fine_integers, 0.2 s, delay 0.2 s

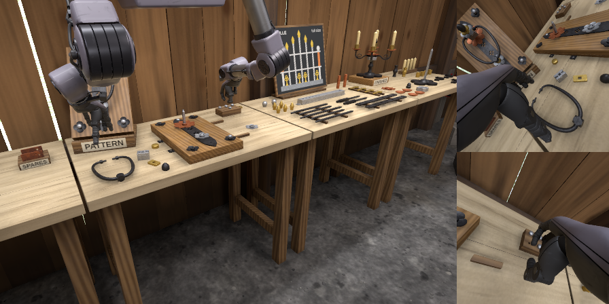R 412 -414 915, 6 2 -100, 98 -20 5, 14, tips 15 26 108, 23 67 110, 5 43 74, -11 40 66, -27 37 60. L 160 220 974, 0 0 -100, -88 48 0, 96, tips 15 12 123, 26 -105 124, 5 -106 125, -16 -106 122, -40 -102 103. Base. Camera -821 331 1323, 77 -47 -43, -53 -85 -3
41236,-41398,91490,24128,19729,843,1448,1534,2568,10824,2273,6718,10952,500,4313,7382,-1131,4018,6623,-2699,3737,5966,15995,21992,97366,-16016,26999,0,9600,1502,1198,12309,2592,-10543,12444,500,-10619,12530,-1612,-10632,12169,-3972,-10202,10319,0,0,0

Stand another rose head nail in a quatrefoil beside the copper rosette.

49766,-46316,91491,27709,13772,579,1459,1539,2593,10833,2227,6728,10946,500,4314,7392,-1137,4017,6633,-2724,3731,5975,16005,21993,97357,-16019,27009,-6,9600,1500,1194,12310,2592,-10540,12445,500,-10616,12531,-1612,-10632,12169,-3972,-10200,10319,-6,13,0
